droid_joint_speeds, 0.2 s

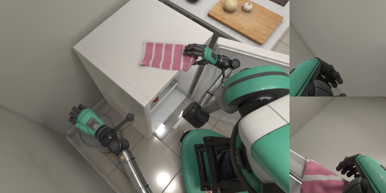R joints 46 -7 129 123 88 -115 -77, 216 -500 836, 89 -26 -38, 37 -10 92, 74, tips 15 2 125, 21 91 125, 4 91 125, -13 92 122, -27 92 108. L joints 91 5 -83 70 6 -25 72, 692 -208 938, 55 -46 -70, -54 45 -71, 20, tips 15 -29 125, 21 -64 125, 4 -64 125, -12 -65 122, -28 -68 109. Torso joints 158. Camera 425 42 1637, 2 -40 -92, -100 5 -5

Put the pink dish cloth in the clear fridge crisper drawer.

[-0.02, -0.03, 0.06, 0.07, 0.09, -0.04, 0.07, 0.32, 0.002, 0.043, 0.000, 0.000, -0.027, 0.000, 0.000, -0.010, 0.000, 0.000, -0.030, 0.000, 0.002, -0.028, 0.006, 0.00, 0.00, 0.00, 0.00, 0.00, 0.00, 0.00, 0.79, 0.000, 0.000, 0.000, 0.000, 0.000, 0.000, 0.000, 0.000, 0.000, 0.000, 0.000, 0.000, 0.000, 0.000, 0.000, 0.000]
